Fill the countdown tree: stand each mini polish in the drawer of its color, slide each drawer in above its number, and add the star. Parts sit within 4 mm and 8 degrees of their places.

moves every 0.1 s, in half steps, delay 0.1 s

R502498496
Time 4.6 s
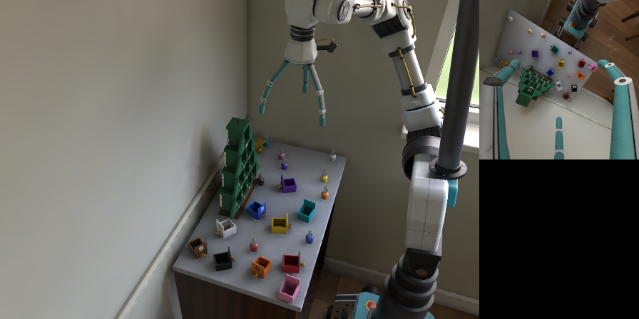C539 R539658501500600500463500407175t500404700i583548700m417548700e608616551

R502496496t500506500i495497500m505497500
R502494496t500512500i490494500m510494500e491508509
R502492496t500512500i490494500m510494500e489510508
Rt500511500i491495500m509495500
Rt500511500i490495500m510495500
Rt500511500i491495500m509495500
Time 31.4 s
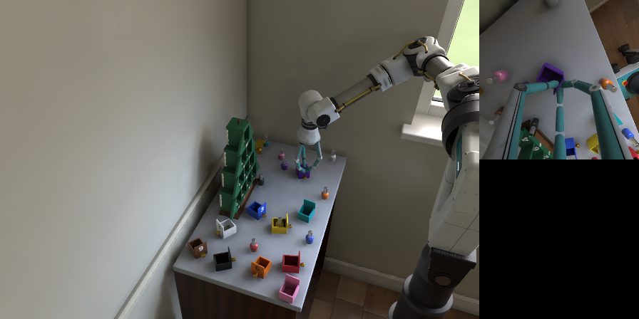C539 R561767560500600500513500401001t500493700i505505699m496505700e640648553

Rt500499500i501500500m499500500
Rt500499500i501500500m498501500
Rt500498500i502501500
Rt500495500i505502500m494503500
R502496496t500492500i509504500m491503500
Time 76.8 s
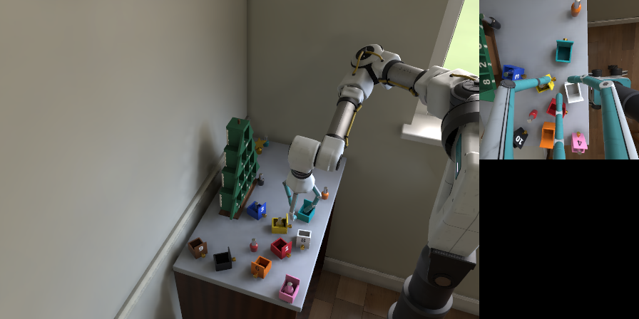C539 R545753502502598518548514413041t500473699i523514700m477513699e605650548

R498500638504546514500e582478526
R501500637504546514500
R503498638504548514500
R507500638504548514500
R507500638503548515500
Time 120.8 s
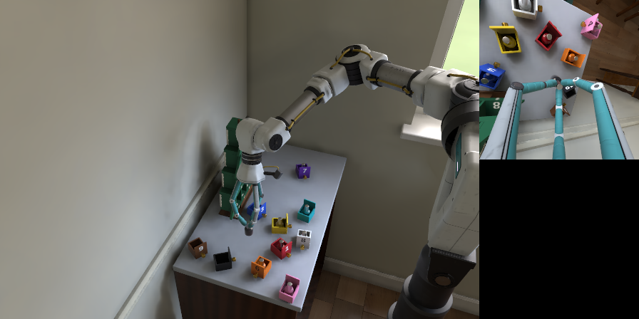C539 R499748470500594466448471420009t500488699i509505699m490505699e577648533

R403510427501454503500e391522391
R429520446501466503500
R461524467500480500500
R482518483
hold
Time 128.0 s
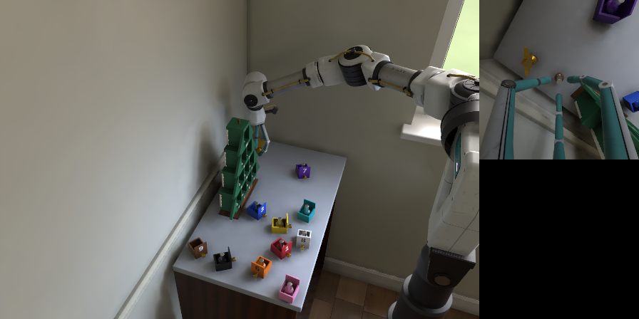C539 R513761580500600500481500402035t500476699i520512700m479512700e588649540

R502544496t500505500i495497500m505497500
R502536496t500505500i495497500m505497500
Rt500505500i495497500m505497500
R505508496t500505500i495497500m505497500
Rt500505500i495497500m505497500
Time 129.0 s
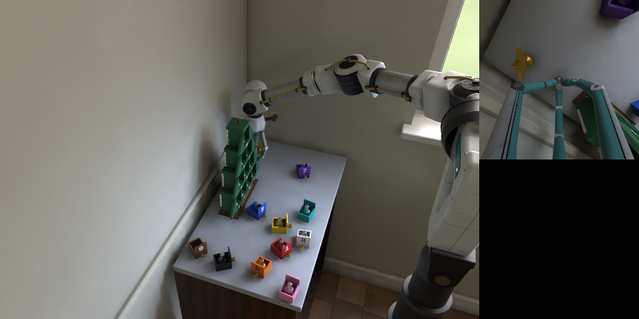C539 R513768580500600500481500402010t500487699i509505700m490505699e586655537

hold
Ri487494495m512493495
hold
hold
R503492495
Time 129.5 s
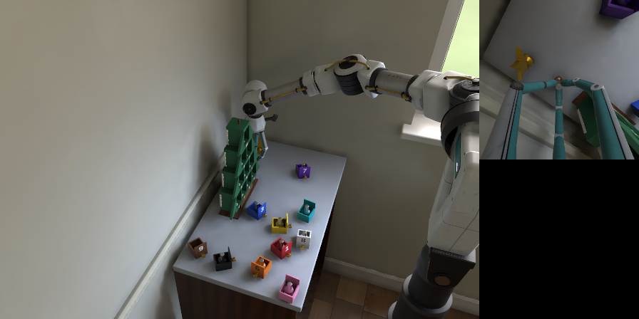C539 R513768580500600500481500402009t500488699i509505699m491505699e586655537

hold
hold
hold
hold
R502474496
R505450496
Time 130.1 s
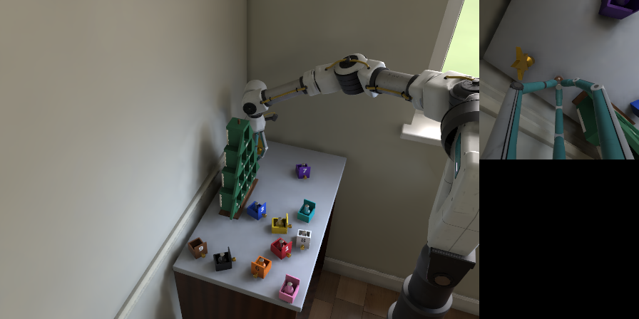C539 R513766580500600500481500402009t500488699i509505699m491505699e586654538

R508414493e532450529
R521394486500498500500e549436540
R550402470e584430550
R582428449500496500500e614442555
R608460431498496499500e626458550
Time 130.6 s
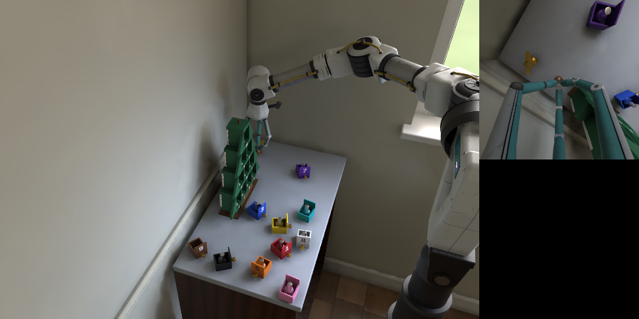C539 R521749575500600501482501402009t500488699i509505699m491505699e600641547

R613480418498494499500e627474539
R600492399498490499500e608484527
R576496380498484499500e580492516
R541496365498480499500e544496508
R509496357498476499500e506498501
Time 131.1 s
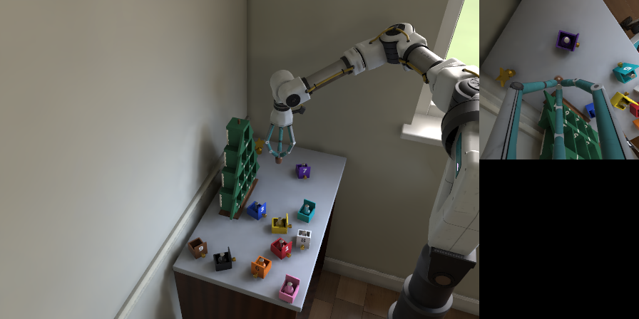C539 R537748556500600501490501401009t500488699i509505699m491505699e621637553

R482496356498474499500e469506495
R465496358498472499500e448502490
R457496361498472499500
R452498361498472499500
R451496360498472499500
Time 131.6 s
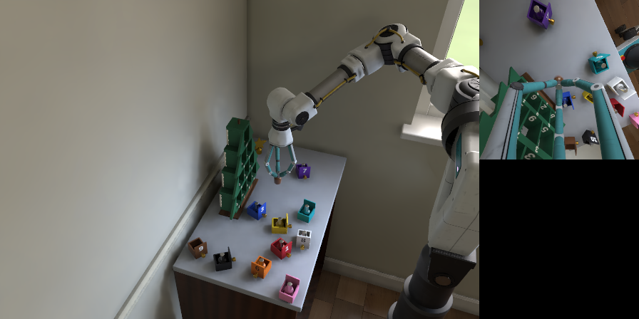C539 R531748528500600500509500400009t500488699i509505699m491505699e611638551

R450496362499472502500
R446496364499472502500e412508466
R440496367499472502500e400504458
R424496375500472500500
R412498385500474500500
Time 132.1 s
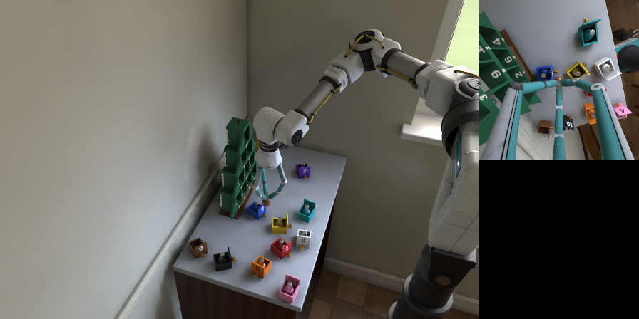C539 R518748501500600500529500404009t500488699i509505699m491505699e591639543

R398496399500476500500m511492495
R386496411499476502500
R379496426499478502500
R371498435499480502500e400512407
R367496444499482502500
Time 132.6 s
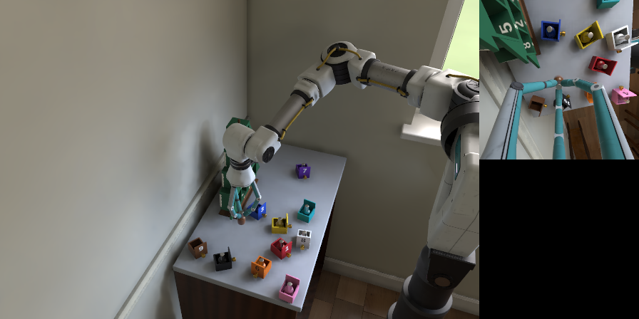C539 R495748484501600499544499410009t500488699i509505699m490505699e569642527

R365496447499482502500
R368500449501482503500
R379506455501484503500
R406516463501488503500
R438524476501492503500
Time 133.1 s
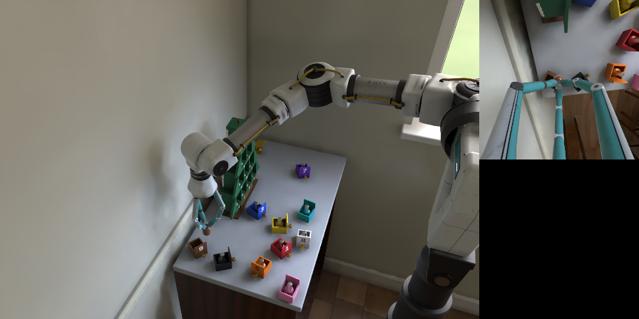C539 R469749474501600499554499416009t500488699i509505699m490505699e551647504

R469522486
hold
hold
R501498498502500501500
R501498498
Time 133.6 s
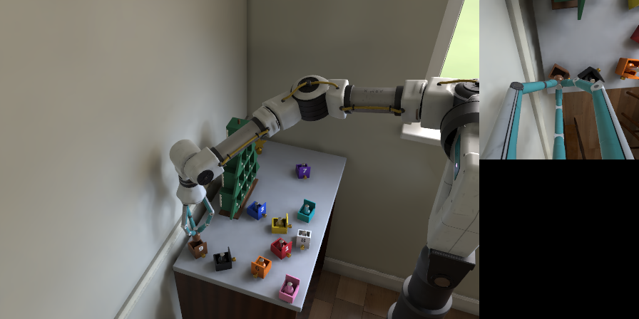C539 R465752473500600499556499417009t500488699i509505699m490505699e549650498

hold
hold
Ri488492494m512493495
hold
hold
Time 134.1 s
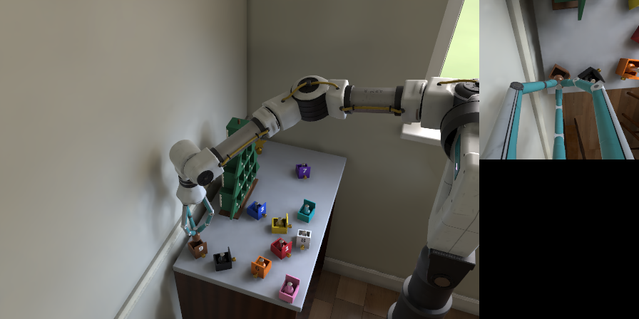C539 R464752473500600500556500417009t500488699i509505699m490505699e549650498

R501498498
R501500498
hold
Ri488494495
hold
hold
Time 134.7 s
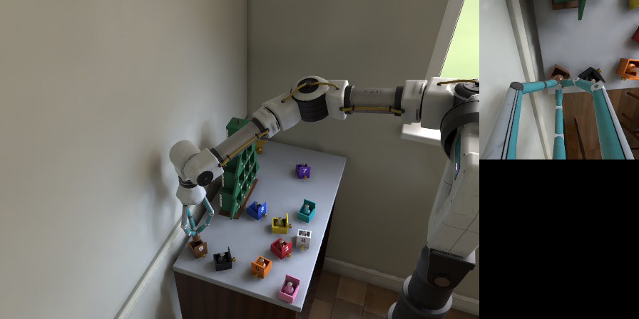C539 R464752473500600500556500417009t500488699i509505699m490505699e549650497

R504510497
R504526497499500502500
R504546497e500526484
R503556499
R504556497
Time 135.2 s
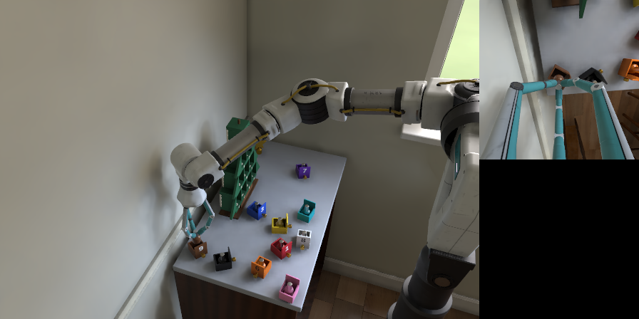C539 R465757473500600499556499417009t500488699i509505699m490505699e549653496

R504546497
R504534497
R503526499
hold
hold
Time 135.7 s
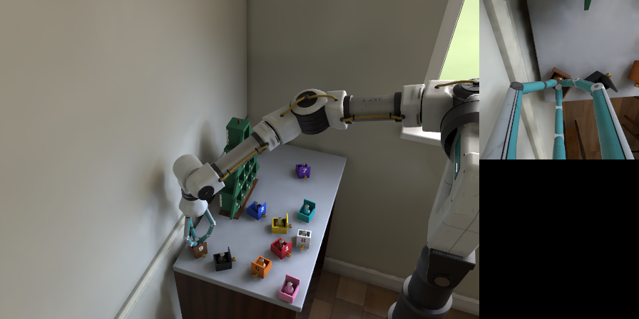C539 R465766473499600499556499417009t500488699i509505699m490505699e549658492

R502500496
hold
hold
R502498496500498500500t500507498i491495497m509495497
R501498498500496500500t500502499i497498499m503498499
Rt500499500i501500500m499500500
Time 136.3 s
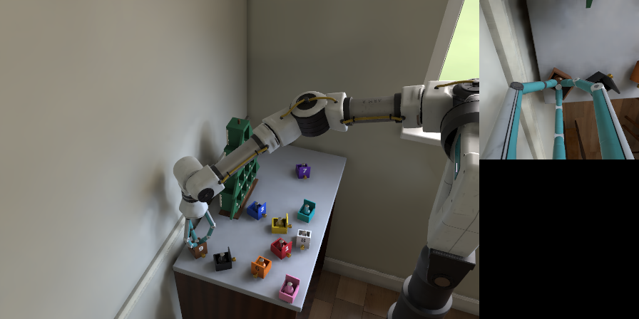C539 R465767473499600499557499418011t500487699i510505699m490505700e549659492

Rt500499500i501501500m499500500
R504496497500498500500t500498500i501501500m499501500
Rt500498500i502501500m498501500
Rt500498500
Ri503502500m497502500
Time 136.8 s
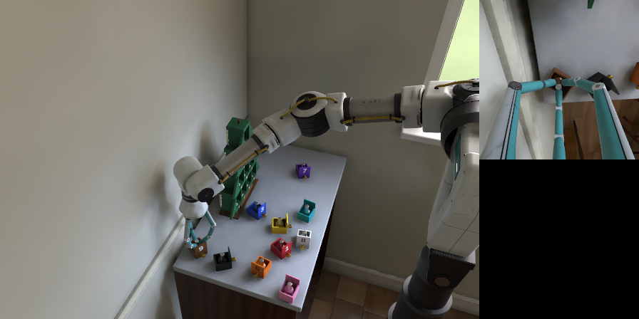C539 R465767473499600499558499418017t500484699i512507700m487507700e549659492

R501488498t500496500i505503500m495503500
R501470498t500490501i510506500m491506500
R509446496498500504500t500490501i509505500m492505500
R528422490498498508500t500494500e520444577
R551416485499496515500
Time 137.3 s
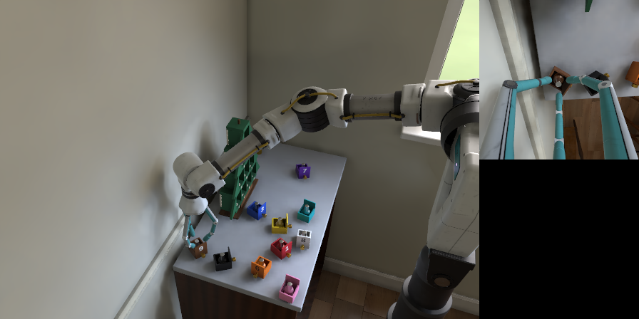C539 R466758472497600498558501419040t500474700i523513700m477513700e550654498

R578424478497492523500
R600446470496490529500
R617474465494488533500
R624500460493488535500
R620530458493488535500
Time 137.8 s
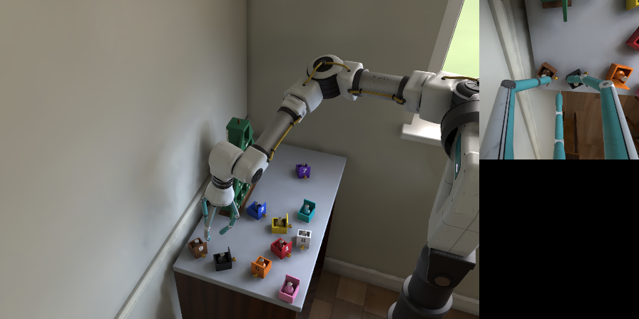C539 R483751468478597496562511422040t500473699i523513700m477513700e566647524

R605546461495490531500
R576552468495492522500
R544544478e536540517
R520528488
R508514493499498502500
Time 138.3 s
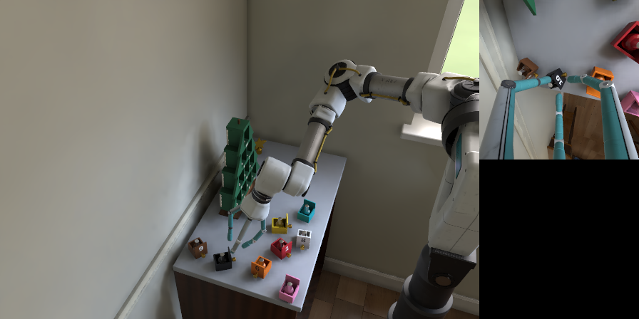C539 R497760462464593492564518425040t500473699i523513700m477513700e578657531

hold
hold
hold
Rt500495500i496498500m496503500
Ri497498501
Rt500495501i497498501m496503500
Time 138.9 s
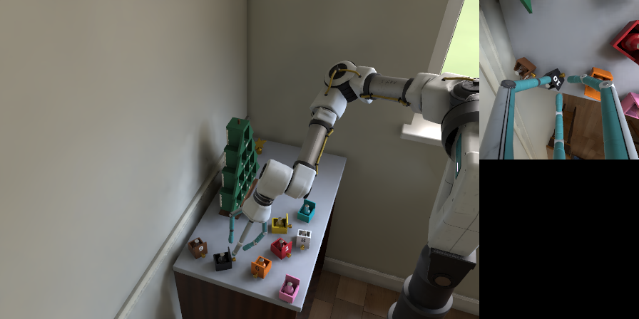C539 R497760462464593492564518425043t500470699i521512700m475515700e578657531

Rt500494500i496498500m496502500
Ri495497499m496502500
Rt500496500i495497500m496502500
Rt500498500i496498500m497502500
hold
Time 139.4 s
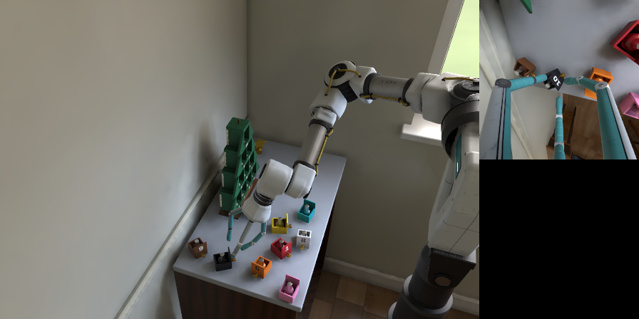C539 R497760462464593492564518425047t500463700i514508700m468518700e578657531

hold
R499516497
R497536496
R493556496
R488562496
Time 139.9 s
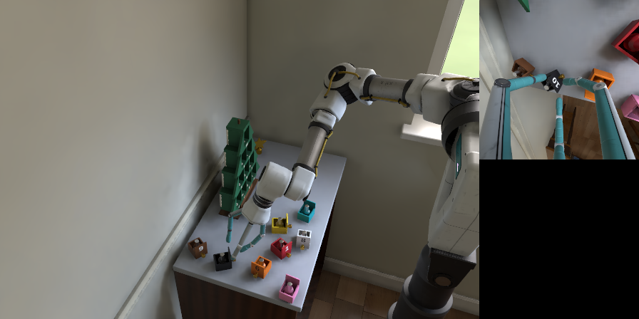C539 R496765462464593492564518425048t500462700i513508700m468519700e578660530

R487554495
R489540494
hold
hold
R499502497
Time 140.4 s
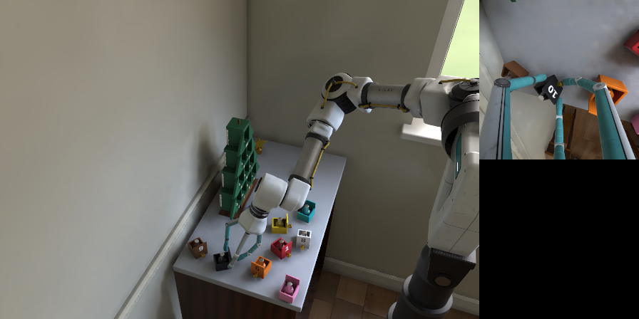C539 R494773462464593492564518425048t500462700i513508700m468519700e577665527

hold
hold
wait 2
Rt500511500m511493500
Rm513492500
hold
